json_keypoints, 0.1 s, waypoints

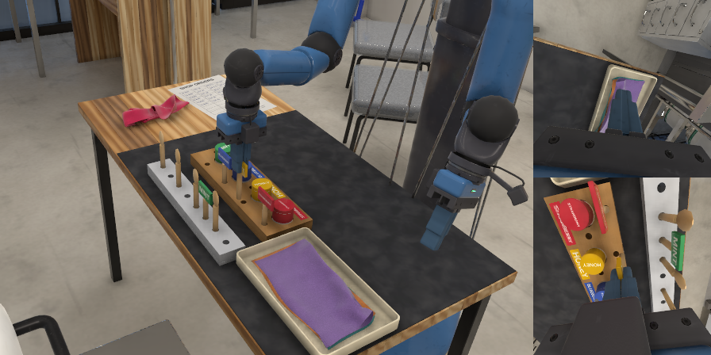R 522 -47 135, 0 0 -100, 100 -5 0, 5. L 412 384 188, 40 6 -91, 90 12 41, 0. Base. Camera 1084 809 790, -50 -67 -56, -82 57 6
{"right": {"points": [521.3, -46.9, 254.9, 509.2, -46.2, 134.8, 534.4, -47.3, 134.9]}, "left": {"points": [363.3, 377.5, 297.6, 420.8, 385.3, 192.1, 402.7, 382.9, 184.0]}, "base": [0.0, 0.0, 0.000]}

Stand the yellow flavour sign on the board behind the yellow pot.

{"right": {"points": [509.1, -46.4, 250.9, 497.1, -46.1, 130.9, 522.1, -47.3, 131.0]}, "left": {"points": [362.9, 377.4, 298.2, 420.2, 385.2, 192.5, 402.1, 382.8, 184.4]}, "base": [0.1, -0.1, -0.001]}
